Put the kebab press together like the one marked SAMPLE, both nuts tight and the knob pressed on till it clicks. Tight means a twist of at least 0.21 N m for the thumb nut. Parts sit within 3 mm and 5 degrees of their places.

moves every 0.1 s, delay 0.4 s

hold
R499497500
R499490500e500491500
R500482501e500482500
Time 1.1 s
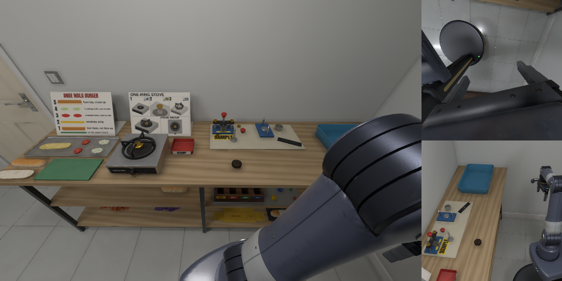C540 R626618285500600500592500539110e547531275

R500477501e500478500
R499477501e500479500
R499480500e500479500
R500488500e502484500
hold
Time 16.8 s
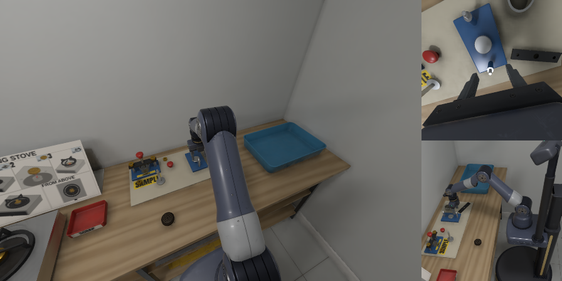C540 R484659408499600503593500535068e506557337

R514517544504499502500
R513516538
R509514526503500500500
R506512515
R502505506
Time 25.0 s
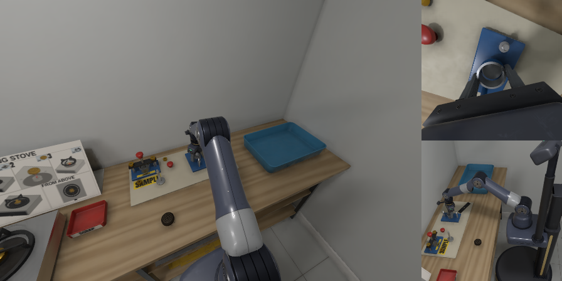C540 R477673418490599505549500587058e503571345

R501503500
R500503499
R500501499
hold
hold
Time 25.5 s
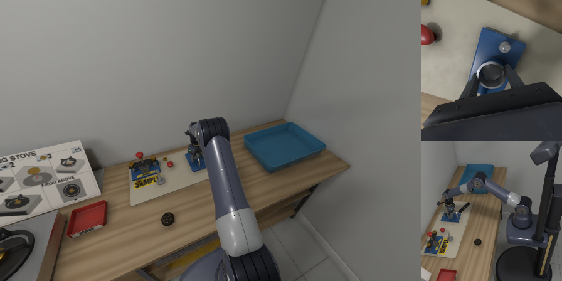C540 R477675418490599505549500587058e503571346

R501500499500500500511
hold
hold
hold
hold
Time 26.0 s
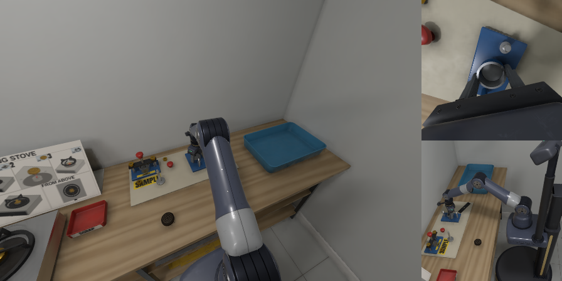C540 R477676418490599505549500587058e503572346

hold
R500490499
R499479498500500499500
R495466494
R489459490499500499500
R480460483499499498500
R471467476499499498500
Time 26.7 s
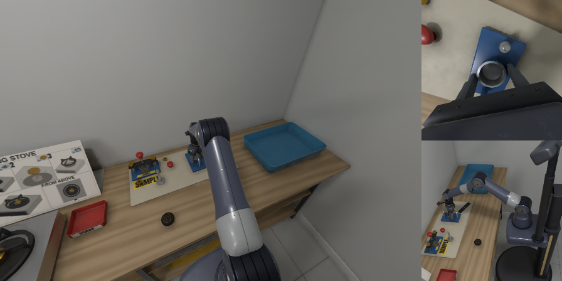C540 R477673418490599505549500587069e503571346

R464477470499500498500
R461486468499500498500
R460493466498499498500
R459496466498499498500
R459497466499500498500
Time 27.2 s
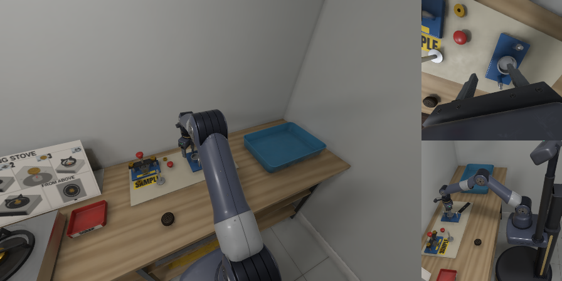C540 R466655409493600504548500588069e500560337

R460497467499500498500
R463498469
R467500472499499499500
R476502479
R486503487499500499500
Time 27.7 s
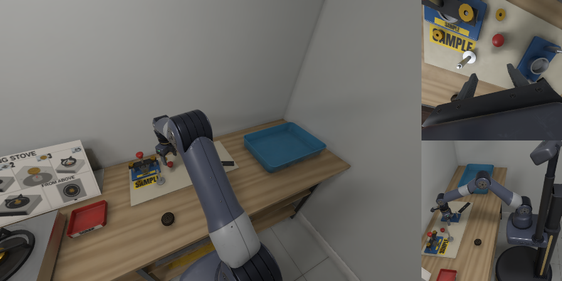C540 R444652391498600502547499588069e488556327

R494502494
hold
hold
hold
R501499499
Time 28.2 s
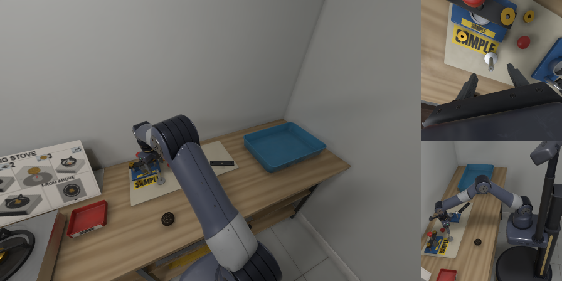C540 R430653380501600500547500588069e480556322

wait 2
R502504498500500501460
R503510498500500501460
R503517498500500500460
R502521499
R502521499
R502517499
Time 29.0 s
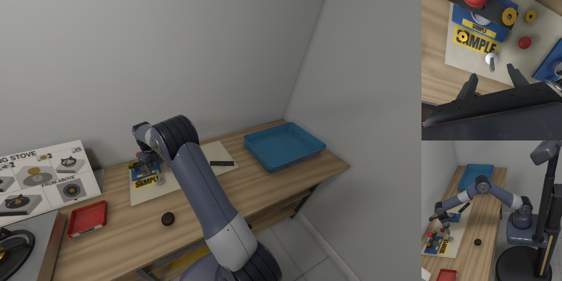C540 R430653380500600500547500588065e480557322

R501511499
R501506499
hold
hold
R501499500
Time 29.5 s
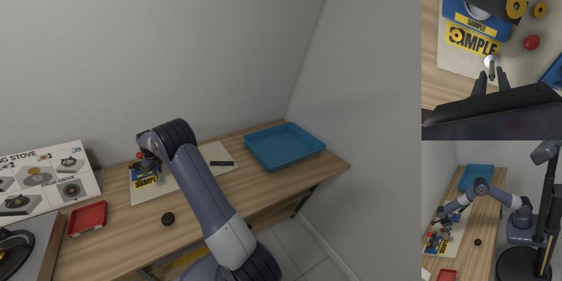C540 R431664379500600500547500588025e478561325

hold
R501499499500500500482
hold
hold
hold
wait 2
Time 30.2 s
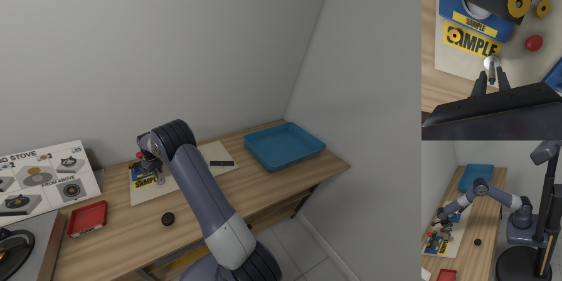C540 R431666379500600500547500588025e477562325

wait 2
R503491502
R507483505
R516478511
R524477518500499501500
R531477524
R536479528500499500500
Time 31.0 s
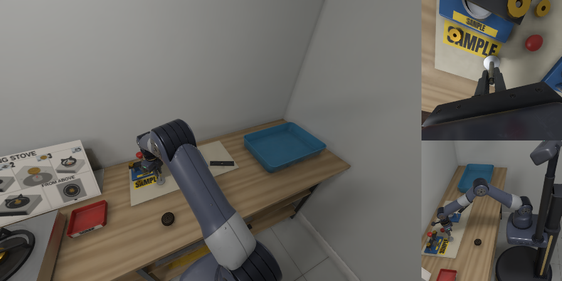C540 R431665380500600500547500588013e478561325

R537483528
R537485529500499500500
R537485529
R538485530501499500500
R537486529501498499500
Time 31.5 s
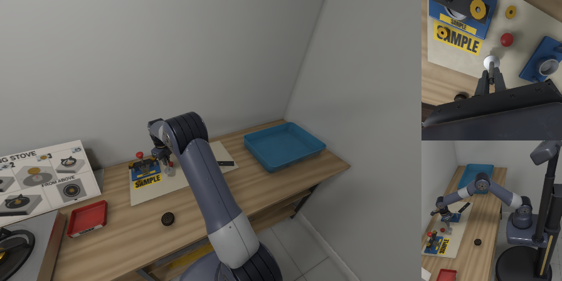C540 R444653390499600500546501589013e487557327

R537486529
R535488527500499500500
R530491523
R520495516
R513498510
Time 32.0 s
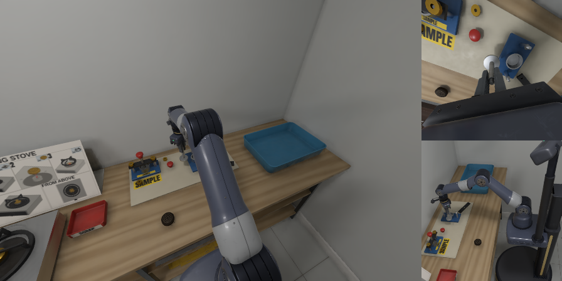C540 R463646407500600500543500590013e496558334

R507500504
hold
hold
hold
hold
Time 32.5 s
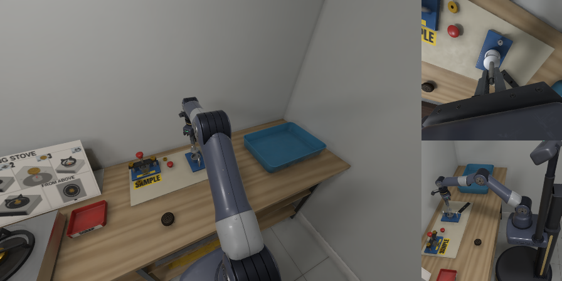C540 R477642418500600500543500590013e503562340

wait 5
R500506499
R500513499
R500520499
R500524498
R500522498
R500514499
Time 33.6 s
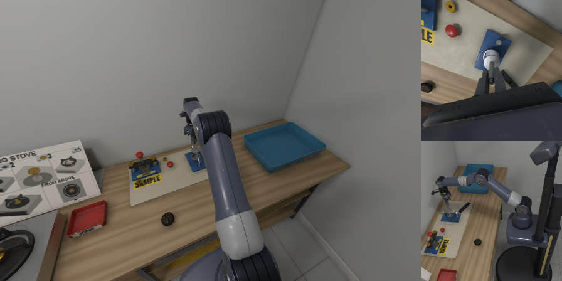C540 R477643418500600500543500590013e503563340

R501510499
R501509499
R501508499
R501507499
R500507500
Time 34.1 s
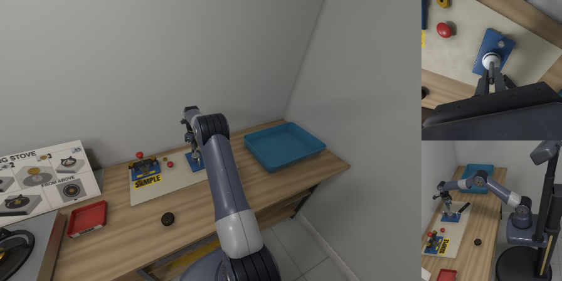C540 R477654418500600500543500590013e502566342

R500506500
R501504499
hold
hold
hold
